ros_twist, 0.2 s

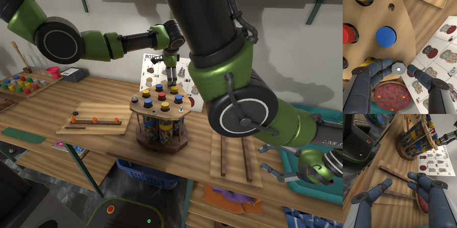R 231 -566 178, 41 74 -54, 63 19 75, 32, tips 0 -25 145, 12 24 147, -12 24 147. L 532 -174 238, -1 -2 -100, 90 43 -2, 31, tips 0 24 145, 12 -24 146, -12 -24 146. Base. Camera -124 -343 604, 74 18 -64, 24 -97 0

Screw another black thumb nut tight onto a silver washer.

right_twist: {linear: {x: 0.000, y: 0.000, z: 0.000}, angular: {x: 0.00, y: 0.00, z: 0.00}}
right_gripper: {position: 0.031}
right_thumb: {thumb_x: 0.000, thumb_y: 0.000, thumb_z: 0.000}
right_index: {index_x: 0.000, index_y: 0.000, index_z: 0.000}
right_middle: {middle_x: 0.000, middle_y: 0.000, middle_z: 0.000}
left_twist: {linear: {x: 0.001, y: 0.008, z: 0.000}, angular: {x: 0.00, y: -0.02, z: 1.95}}
left_gripper: {position: 0.029}
left_thumb: {thumb_x: 0.000, thumb_y: -0.013, thumb_z: 0.005}
left_index: {index_x: 0.000, index_y: 0.014, index_z: 0.005}
left_middle: {middle_x: 0.000, middle_y: 0.018, middle_z: 0.005}
cmd_vel: {linear: {x: 0.000, y: 0.000}, angular: {z: 0.00}}
